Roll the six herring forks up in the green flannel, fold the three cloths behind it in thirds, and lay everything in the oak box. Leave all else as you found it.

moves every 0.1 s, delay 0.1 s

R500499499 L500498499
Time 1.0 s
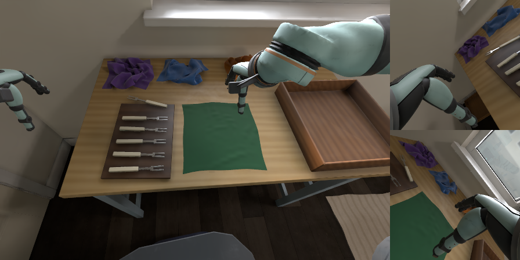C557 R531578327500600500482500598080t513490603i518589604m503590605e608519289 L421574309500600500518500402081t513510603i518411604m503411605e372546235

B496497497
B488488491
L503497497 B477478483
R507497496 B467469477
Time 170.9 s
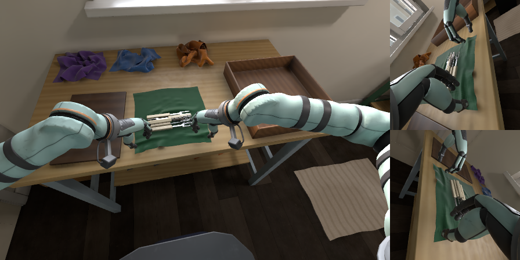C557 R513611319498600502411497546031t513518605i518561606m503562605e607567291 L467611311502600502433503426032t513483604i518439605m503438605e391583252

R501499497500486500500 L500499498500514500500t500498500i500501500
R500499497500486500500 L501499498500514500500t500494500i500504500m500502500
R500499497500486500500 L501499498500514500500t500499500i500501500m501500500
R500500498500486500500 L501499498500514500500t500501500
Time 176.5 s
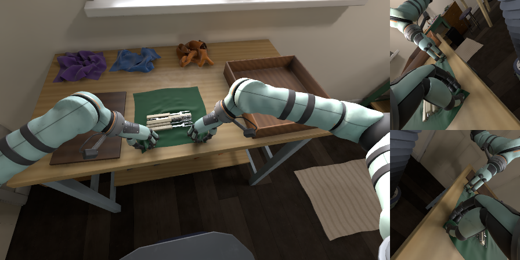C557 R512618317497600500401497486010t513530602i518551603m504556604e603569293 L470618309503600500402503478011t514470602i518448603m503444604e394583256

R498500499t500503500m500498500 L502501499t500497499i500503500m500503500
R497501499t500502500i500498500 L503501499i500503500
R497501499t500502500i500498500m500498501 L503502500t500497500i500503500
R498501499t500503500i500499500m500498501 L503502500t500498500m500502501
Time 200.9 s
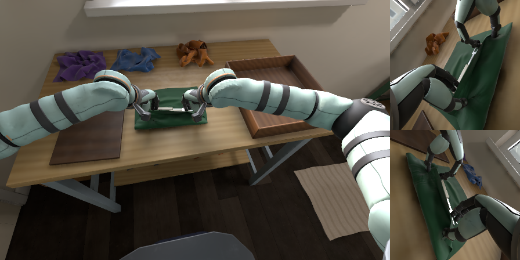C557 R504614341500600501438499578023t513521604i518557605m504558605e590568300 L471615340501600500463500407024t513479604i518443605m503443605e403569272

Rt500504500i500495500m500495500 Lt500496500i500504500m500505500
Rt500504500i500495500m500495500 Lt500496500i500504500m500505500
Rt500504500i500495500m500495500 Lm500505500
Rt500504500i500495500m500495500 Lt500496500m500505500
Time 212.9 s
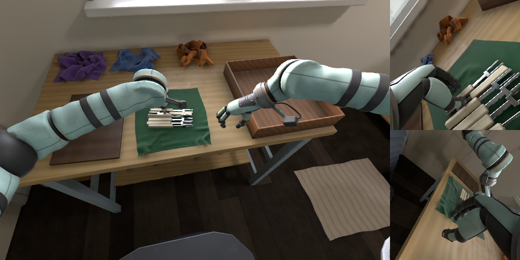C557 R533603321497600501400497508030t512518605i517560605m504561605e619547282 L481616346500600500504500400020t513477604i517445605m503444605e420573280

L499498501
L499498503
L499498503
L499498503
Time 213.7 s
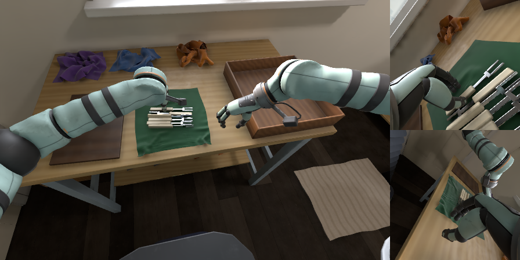C557 R533603321497600501400497508030t512518605i517560605m504561605e619547282 L481616349500600500504500400020t513477604i517445605m503444605e421573280

L499499499
L499500499
L499501498
L500502498
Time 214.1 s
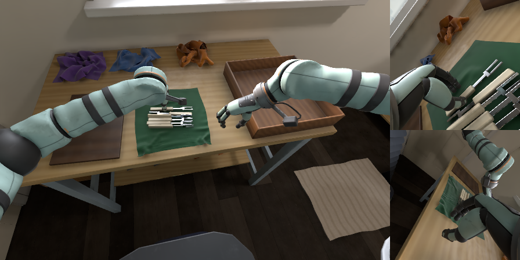C557 R533603321497600501400497508030t512518605i517560605m504561605e619547282 L481616349500600500504500400020t513477604i517445605m503444605e422573280

L499501498
hold
hold
L500498499
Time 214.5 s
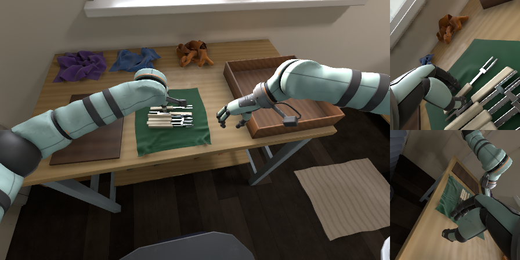C557 R533603321497600501400497508030t512518605i517560605m504561605e619547282 L481617349500600500504500400020t513477604i517445605m503444605e421573280

L500498499500499500500t500497500i500502500m500503500
L500498498500495500500t500495500i500504500m500505500
L500498497500492500500m500505500e505498502
L499498497501494500500t500495500i500504500m500505500
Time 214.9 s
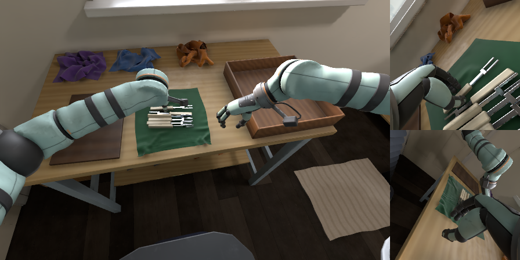C557 R533603321497600501400497508030t512518605i517560605m504561605e619547282 L481617349500600500509500400014t513474605i517447605m503447605e422574280

Lt500495500i500504500m500506500
Lt500501500i500505500m500504500
Lt500496499i500502500m500501499
Lt501490497i500504498m500502498
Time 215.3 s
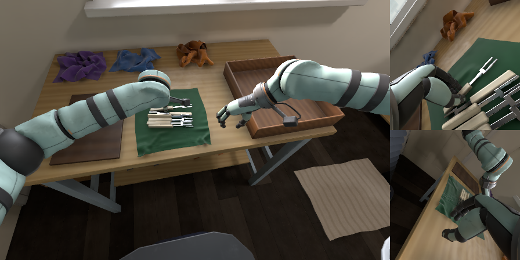C557 R533603321497600501400497508030t512518605i517560605m504561605e619547283 L481617348500600501513500401010t513474605i518451606m503451606e423573280

Lt501483494i500506497m500503497
Li500508496m500505497
Lt501484495i499509497m500506498
Lt501486495i499510497
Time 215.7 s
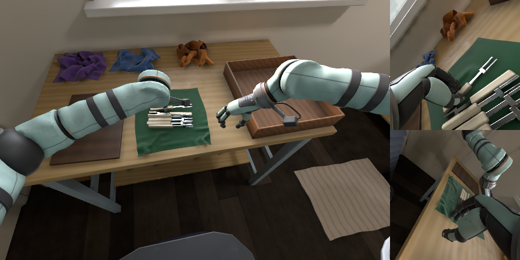C557 R533603321497600501400497508030t512518605i517560605m504561605e619547282 L481617348500600500513500401008t513471604i518450605m503450605e423573280

hold
hold
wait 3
L499499499
hold
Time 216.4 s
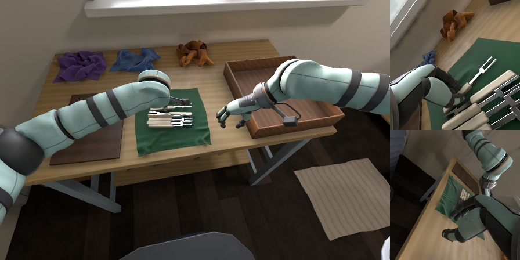C557 R533603321497600501400497508030t512518605i517560605m504561605e619547282 L481617348500600500513500401008t513471604i517450605m503451606e423573280

hold
L499498499
L499496499
L499494499
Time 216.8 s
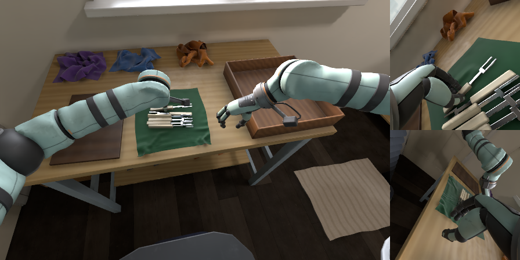C557 R533603321497600501400497508030t512518605i517560605m504561605e619547283 L481617348500600500513500401008t513471604i517450605m503451606e423573280

L499492498
L499492498
L500492498t502487495m501505498
L500491495
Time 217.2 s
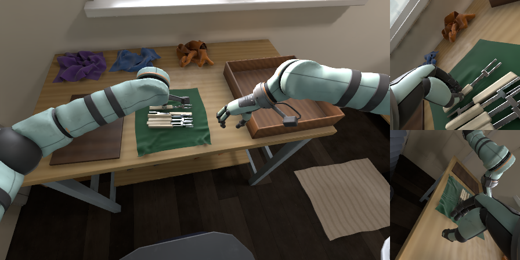C557 R533603321497600501400497508030t512518605i517560605m504561605e619547282 L481615348500600501513500401003t513468604i517454604m503452605e422572281

L499491492500501500500
L498492487500502500500
L498492484499502500500
L499494484499502500500
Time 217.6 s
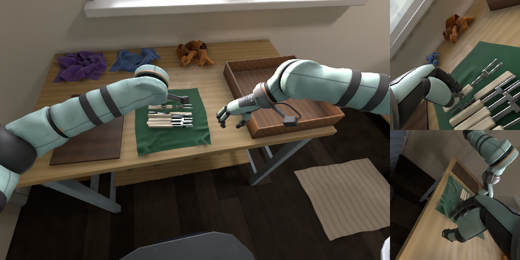C557 R533603321497600501400497508030t512518605i517560605m504561605e618547282 L481612345500600501511501401002t513468604i517454604m504453605e420572280

L500497485500502500500
R500499499 L499499486
L499500487
L499501487500501500500
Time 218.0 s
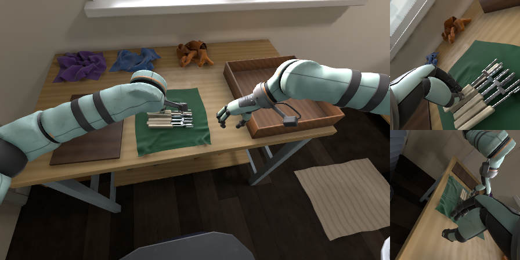C557 R533603321497600501400497508030t512518605i517560605m504561605e619547282 L480611339500600500509500400002t513468604i517454604m504453605e417572279

L500501487
L500501489
L499501493
L499500496
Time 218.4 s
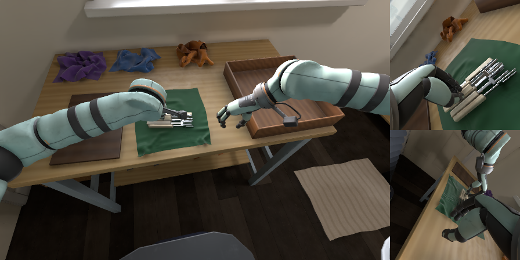C557 R533603321497600501400497508030t512518605i517560605m504561605e619547282 L481612334500600500508500400002t513468604i517454604m504453605e415574277

hold
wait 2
L500499499
L500500499
L500501499
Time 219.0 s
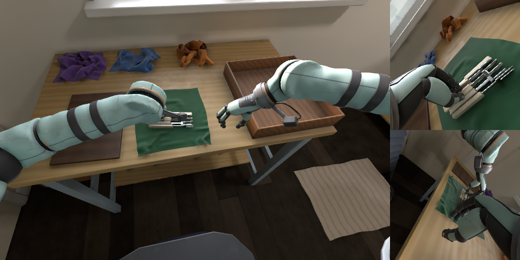C557 R533603321497600501400497508030t512518605i517560605m504561605e619547282 L481612333500600500508500400002t513468604i517454604m504453605e415574277

L499501499
L499501499
hold
L500500499
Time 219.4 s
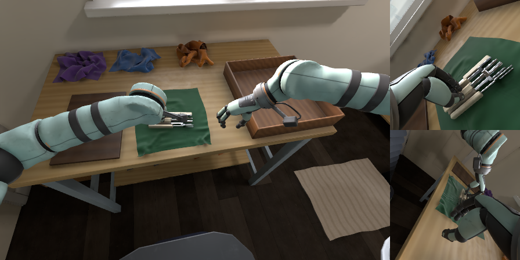C557 R533603321497600501400497508030t512518605i517560605m504561605e619547282 L481614333500600500508500400002t513468604i517454604m504453605e415575277

L500501499
L499501499
L499498499
hold
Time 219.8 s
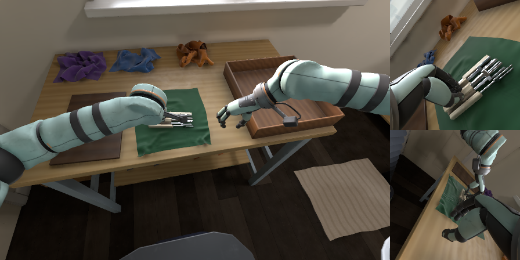C557 R533603321497600501400497508030t512518605i517560605m504561605e619547283 L481614334500600500508500400002t513468604i517454604m504452605e415575277

hold
hold
hold
hold
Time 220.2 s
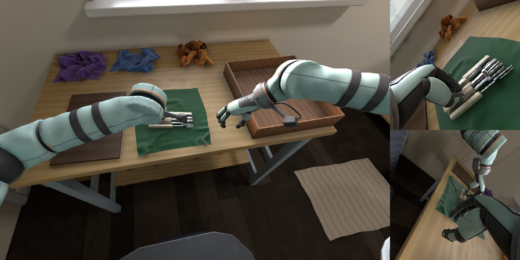C557 R533603321497600501400497508030t512518605i517560605m504561605e619547282 L481614334500600500508500400002t513468604i517454604m504452605e415575277

L499498498t501488496
Lt501492497i500503498m500502498
L499498499t500500499i500498500m500498500
Lt500506501i500493501m500495500
Lt500507501i500493501m500494501
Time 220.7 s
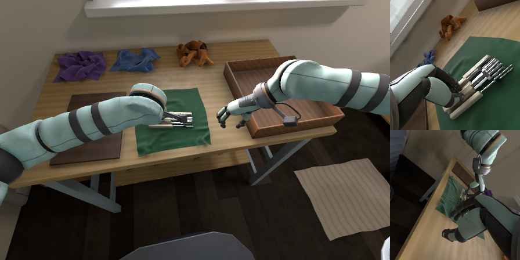C557 R533603321497600501400497508030t512518605i517560605m504561605e619547282 L481614334500600500508500400004t513468603i517452604m504451605e415575277

hold
Li500498500m500498500
Lt500501500
Lt500501500i500499500m500499500
L500496499
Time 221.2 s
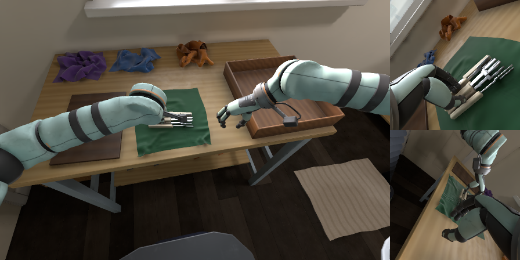C557 R533603321497600501400497508030t512518605i517560605m504561605e619547282 L480614334500600500508500400015t513475604i517447605m504447605e415575277

L500493499t500502500i500498500m500498500
L499492499t500502500
L499492499
L501494499
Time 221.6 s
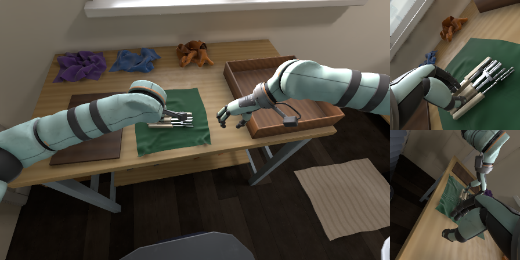C557 R533603321497600501400497508030t512518605i517560605m504561605e619547282 L480612334500600500508500400019t513476604i517445605m504445605e415574277

L503497501
L505498503
L507499505500501500500
L511499507
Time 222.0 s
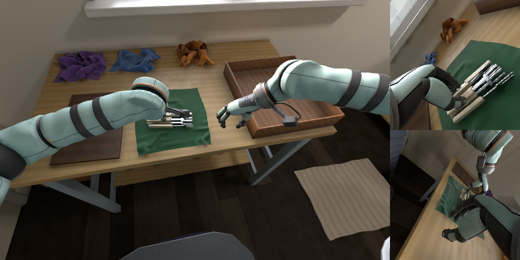C557 R533603321497600501400497508030t512518605i517560605m504561605e619547282 L482611335500600500508500400020t513477604i517445605m504445605e416573278

L513498509500501499500
L515498510500502499500
L516498511
L514498509501501500500
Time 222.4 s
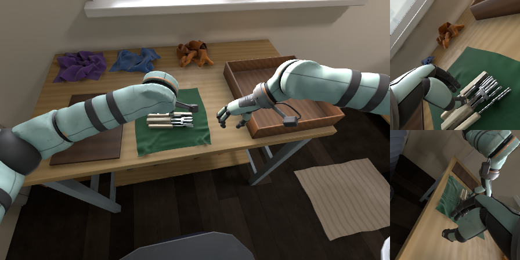C557 R533603321497600501400497508030t512518605i517560605m504561605e619547282 L489611340501600499505499400020t513477604i517445605m504445605e422573280

L510498506501501500500
L505498503
hold
hold
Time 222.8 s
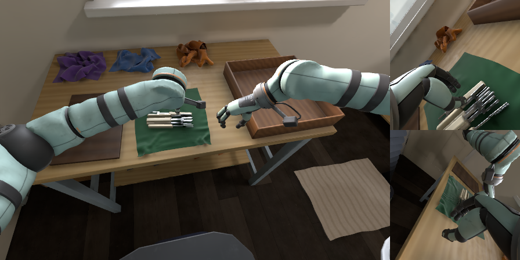C557 R533603321497600501400497508030t512518605i517560605m504561605e619547282 L493611342500600500504500400020t513477604i517445605m504445605e428572282

hold
L499500499
L498501501
L498502502
L498502502
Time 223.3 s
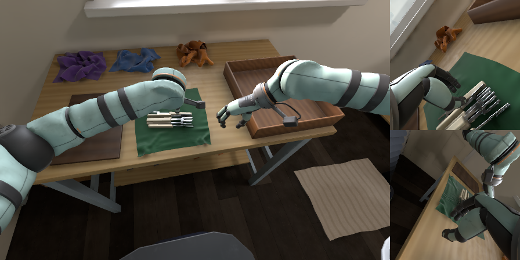C557 R533603321497600501400497508030t512518605i517560605m504561605e619547282 L492612343500600500504500400020t513477604i517445605m504445605e427572282

L498503502
L498503502
L498502502
L499502500
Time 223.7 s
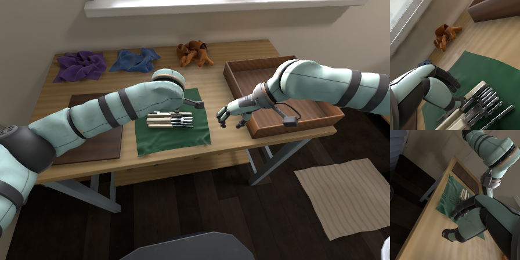C557 R533603321497600501400497508030t512518605i517560605m504561605e619547282 L492614344500600500504500400020t513477604i517445605m504445605e428573282

L499502499
L499501499
L499501499
L500501499
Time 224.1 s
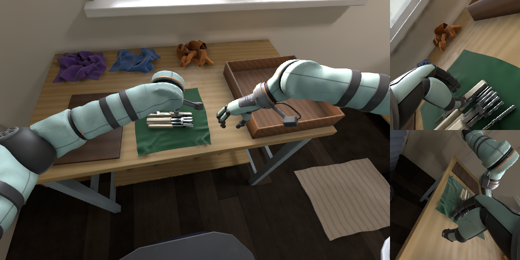C557 R533603321497600501400497508030t512518605i517560605m504561605e619547282 L491615345500600500504500400020t513477604i517445605m504445605e428574282

L500501499
hold
L499500498
L499501499
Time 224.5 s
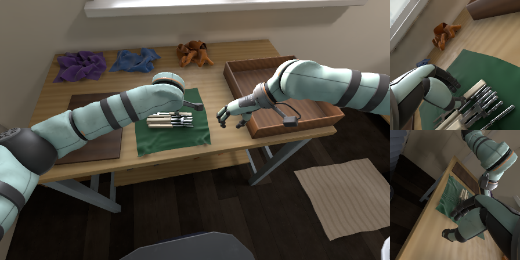C557 R533603321497600501400497508030t512518605i517560605m504561605e619547283 L492616345501600500504500400020t513477604i517445605m504445605e428574282

hold
hold
L499499499
hold
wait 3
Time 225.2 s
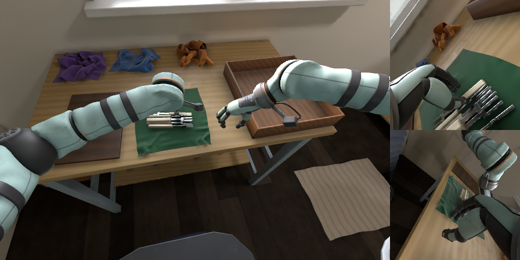C557 R533603321497600501400497508030t512518605i517560605m504561605e618547283 L491616345501600500504500400020t513477604i517445605m504445605e428574282

hold
L500499500
L500498501
L500498502
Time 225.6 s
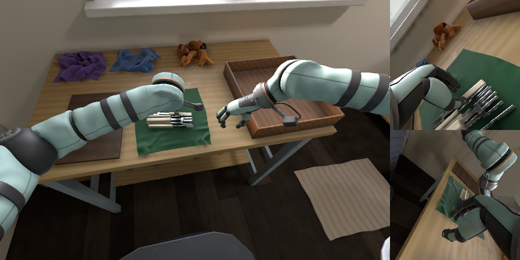C557 R533603321497600501400497508030t512518605i517560605m504561605e619547283 L492616345501600500504500400020t513477604i517445605m504445605e428574282

L499499502
L499499502
L499499502
L499499502
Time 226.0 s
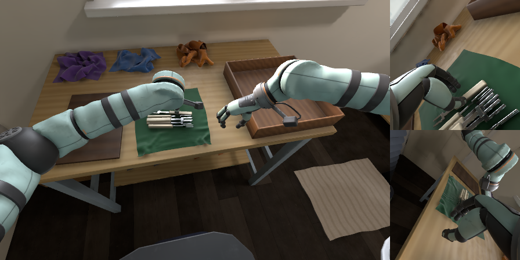C557 R533603321497600501400497508030t512518605i517560605m504561605e618547283 L492616346500600500504500400020t513477604i517445605m504445605e429574282

L499499502
L499499502t500500501
L499500502
hold
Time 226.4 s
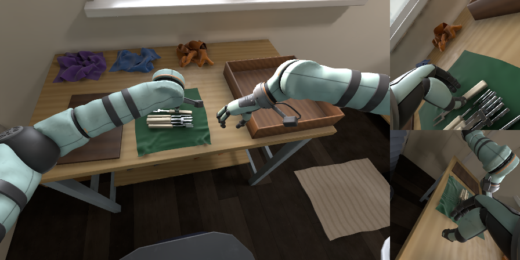C557 R533603321497600501400497508030t512518605i517560605m504561605e619547283 L492616348501600500504500400020t513477605i517445605m504445605e430573282

hold
hold
Lt500500499
hold
